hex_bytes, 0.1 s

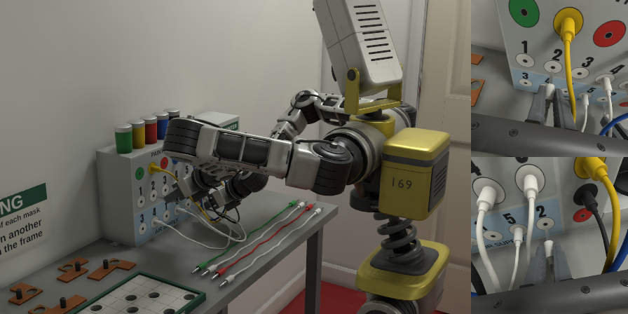R -94 702 1705, -69 58 44, 54 0 84, 12. L -178 621 1573, -69 57 44, 54 0 84, 13. Base. Camera 756, 0 31 95, 100 0 0

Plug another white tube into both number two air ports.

8107FF820800800800FFF81480181C800800800FEC800800800
